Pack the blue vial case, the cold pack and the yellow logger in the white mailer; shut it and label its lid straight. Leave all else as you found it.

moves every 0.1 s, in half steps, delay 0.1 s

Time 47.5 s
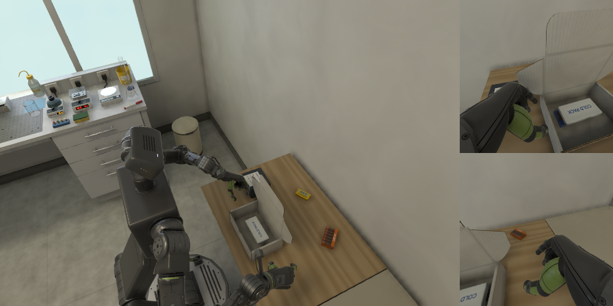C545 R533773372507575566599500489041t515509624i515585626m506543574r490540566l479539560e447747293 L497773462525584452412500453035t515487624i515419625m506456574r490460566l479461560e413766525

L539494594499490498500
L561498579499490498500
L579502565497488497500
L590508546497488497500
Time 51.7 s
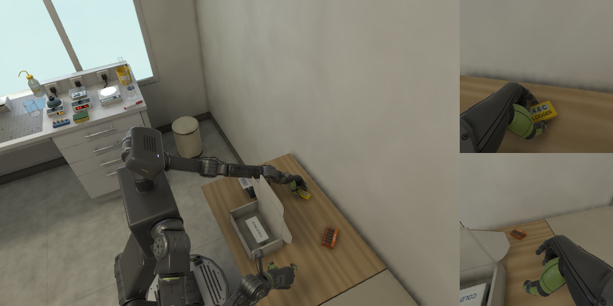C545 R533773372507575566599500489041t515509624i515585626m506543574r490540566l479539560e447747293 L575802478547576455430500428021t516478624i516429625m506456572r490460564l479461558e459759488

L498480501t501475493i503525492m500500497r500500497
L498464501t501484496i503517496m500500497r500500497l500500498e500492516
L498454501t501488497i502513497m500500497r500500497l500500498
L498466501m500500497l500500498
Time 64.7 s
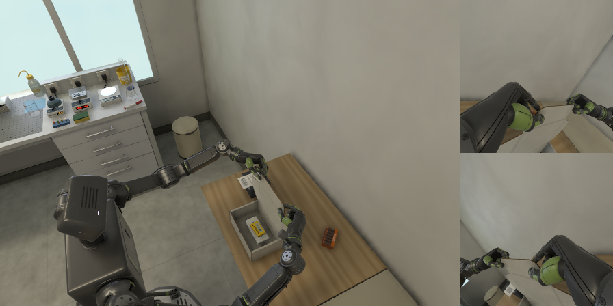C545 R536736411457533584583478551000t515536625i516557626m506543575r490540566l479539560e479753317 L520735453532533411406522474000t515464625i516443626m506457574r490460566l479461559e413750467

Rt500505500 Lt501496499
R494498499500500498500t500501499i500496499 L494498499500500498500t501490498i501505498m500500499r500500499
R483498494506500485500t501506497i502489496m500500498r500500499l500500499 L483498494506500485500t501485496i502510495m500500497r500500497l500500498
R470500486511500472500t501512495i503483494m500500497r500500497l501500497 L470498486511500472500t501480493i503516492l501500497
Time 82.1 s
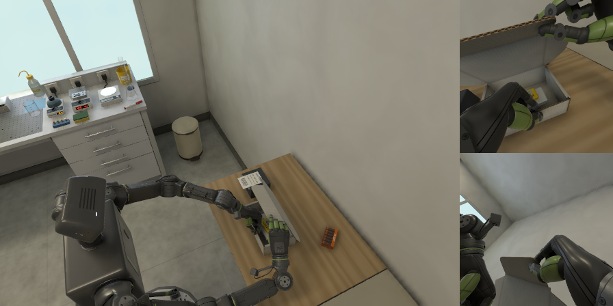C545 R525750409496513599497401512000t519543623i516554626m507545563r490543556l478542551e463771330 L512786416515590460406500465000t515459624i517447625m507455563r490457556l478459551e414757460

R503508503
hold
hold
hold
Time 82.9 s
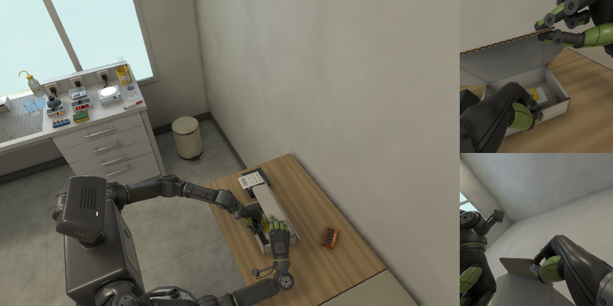C545 R526752409497512599493401511000t517542623i516553626m507545563r490543556l478542551e464771331 L512786416515590460406500465000t515459624i517448625m507455563r490457556l478459551e414757461

R509520506500500494500
R509518506499500496500
R509518506
R511516507
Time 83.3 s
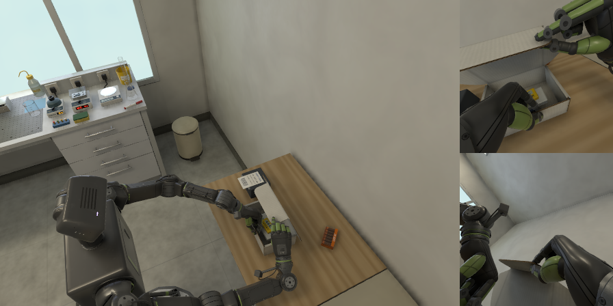C545 R528756410498510599488401509000t515541624i517553626m507545563r490543556l478542551e467767333 L512786416515590460406500465000t515459624i517448625m507455563r490457556l478459551e414757461

R511514507
R509512506t500531484i508462476
hold
hold
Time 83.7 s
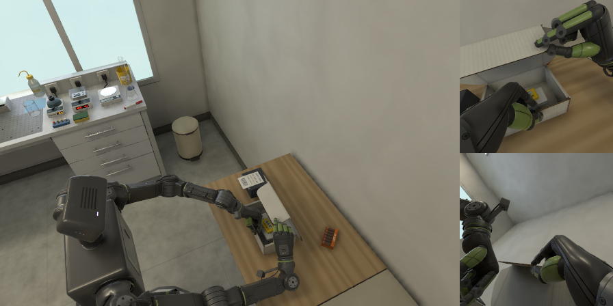C545 R531758411498510599488401509000t513540624i517551625m507545562r490543556l478542551e471760336 L512786416515590460406500465000t515460624i517448625m507455563r490457556l478459551e414757461

R498502501t502532483
hold
R498500501497500503500t501525488i505471484
R492496498492500515500t500509497i502490496
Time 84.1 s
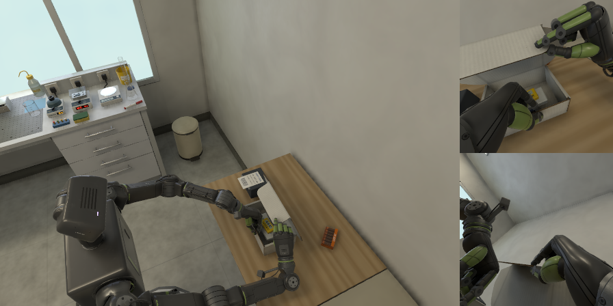C545 R530758411498510599488401510000t513540624i517551625m507545562r490543556l478542551e471760336 L512786416515590460406500465000t515460624i517448625m507455563r490457556l478459551e414757461

R483490494487498528500t500499500i500501500
R479480493485498535500t500497500i499503500
R483472494486500538500t500495500i499504500e471542461
R487468493486500538500t501486500i498516499m500499505r500498504l500498504
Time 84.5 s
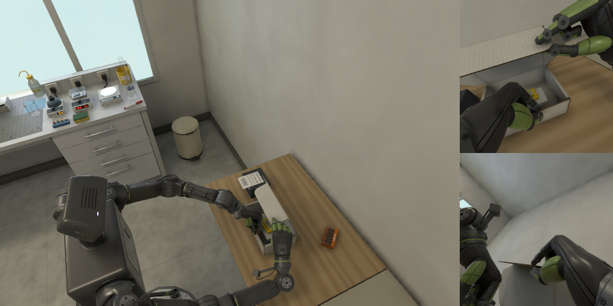C545 R527756410494517598508402518000t512537624i517554626m507545562r490543556l478542551e464770331 L512786416515590460406500465000t515460624i517448625m507455563r490457556l478459551e414757461

R490468491487500536500t502490500i498517498m500499504r500499504l500499503
R492468482487500536500i498515497m500499507r500498507l501498506
R495470470487500534500i499504499m500500504l500500503
R498474452489500534500i500497501m500500506r500500503l500500503
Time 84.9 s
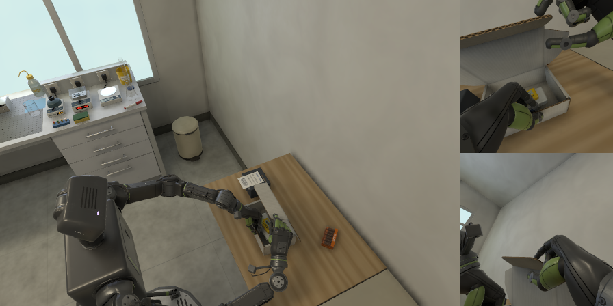C545 R526750407489525596534410528016t514527624i514572623m507544569r490541562l479540556e461775322 L512786416515590460406500465000t515460624i517448625m507455563r490457556l478459551e414757461

R497480446490500532500i501495502r500500502l500500502
R497488462493500521500r500500502
Rm499500502
Rr500500501l501500501
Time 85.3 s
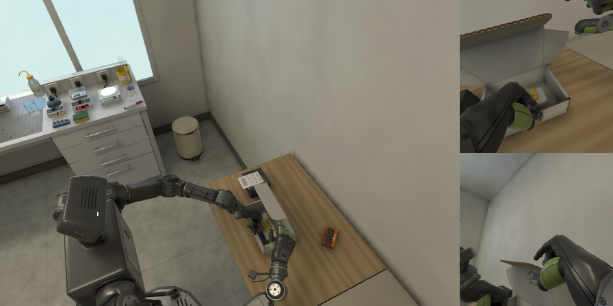C545 R526747398484529594550420533015t514526624i515568625m507544573r490540565l478540558e462775309 L512786416515591460406500465000t515460624i517448625m507455563r490457556l478459551e414757461

Rm500500501r500500501
R498496501500500502500t501500500i500499500l500499501
R502490500491504510500t501505499i500494499m500500499r500500499l500499500
R506484501483508518500t501500500i500499500m499500500r500499500
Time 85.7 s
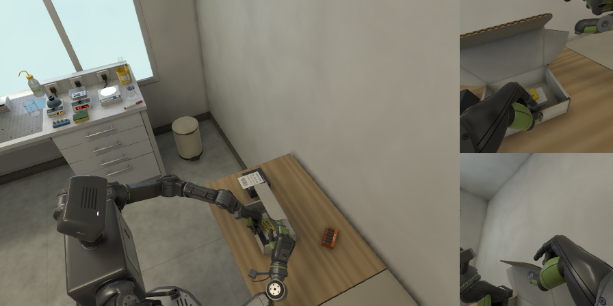C545 R526747398484531594553422535013t515527624i515566625m506544574r490540566l478539559e462774307 L512786416515590460406500465000t515460624i517448625m507455563r490457556l478459551e414757461

R506480501478512521500t501506499i501494498m500500499r500500499
R507478504478512523500t500499501i500502501m500500501r500500501l500500501
R508480502477512525500i499502501e538438448
R510482501477512525500i499503501e537434454
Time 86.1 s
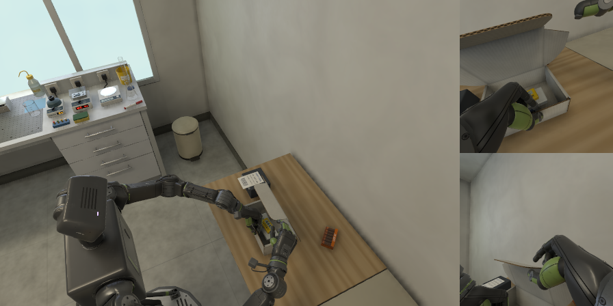C545 R528744398486542590566437540010t516529624i516565625m506543574r490540566l478539560e467768299 L512786416515591460406500465000t515460624i517448625m507455563r490457556l478459551e414757461

R514490493477514525500e532438465 L492500498
R516496487479514526500 L489498495
R516504477479512526500 L481498487
R516510469477512525500 L476498481
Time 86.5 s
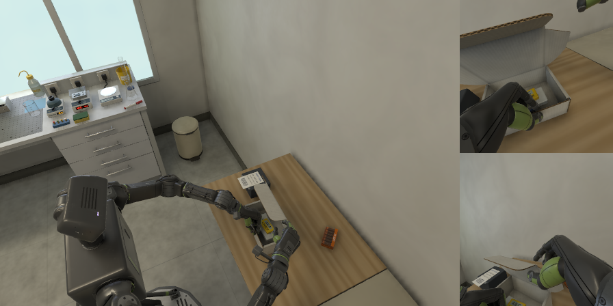C545 R532744396485554583580457542012t515528625i515566626m506543575r490540566l478539560e474755291 L511786416515591460406500465000t514459624i517448625m507455563r490457556l478459551e413758461

R516516461477512525500 L471498478
R515518458477512525500 L467498475
R516520461477512525500 L469498476
R522518464478512523500 L472498478
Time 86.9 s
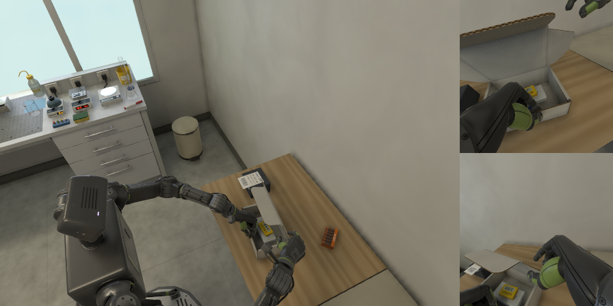C545 R536749387481565574590480540012t515528625i515566626m506543575r490540566l478539560e476748287 L506786411515591460407500464000t514459624i517448625m507455563r490457556l478459551e411760461

R524518469478512521500 L479498486
R522514477481510518500 L485498492t503486494i503517492
R511506488489506512500 L491496496t501495499i501506498
Lt500501500i500499500
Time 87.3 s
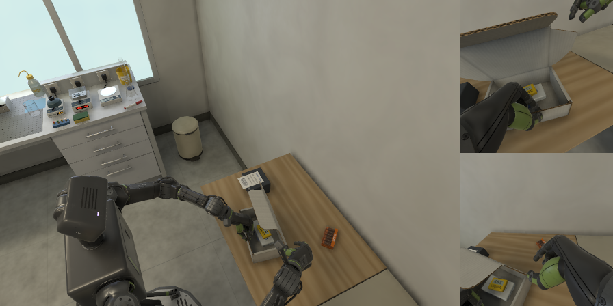C545 R542753380477572566594499533012t515528625i515566626m506543575r490540566l478539560e478743287 L502786408515591460406500465000t513460624i517448625m507455563r490457556l478459551e409761461

L496490501t500503500i500497500
L497480503t500504500i500495500
L493460511t501512500i499487499m500500502r500502504l500501502
L486446523498500500500t501510500m500501507r500501503l501502505
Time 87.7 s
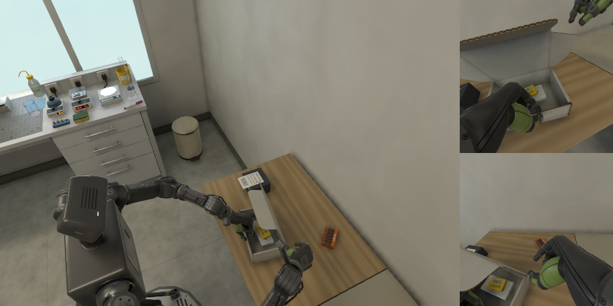C545 R542753380477572565594500533012t515528625i515566626m506543575r490540566l478539560e479742288 L502784408515591460406500465000t513464624i517443625m507455563r490457556l478459551e410761462

L477456556496500499500t501507500i498492500m500501505r500502507l500501504
L474474584494500499500i499498500r500500504e453480554
L472482600495500497500t501501500m500501504r500500504l500500502
L474480601495500497500i500501500r500500502
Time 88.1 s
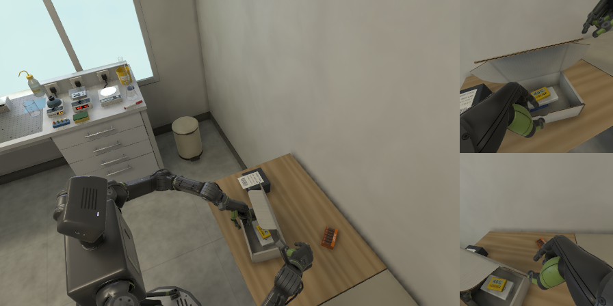C545 R542753380477572565594500533012t515528625i515566626m506543575r490540566l478539560e479742288 L497776422516589458406500465013t514472624i515433625m507456569r490459562l478460556e404757469

L477480597494500499500r500500502
L480478596492498498500m499500502l501500502
L483474599492498498500m499499502r500500501
R498498500 L487470598492500498500r500501501
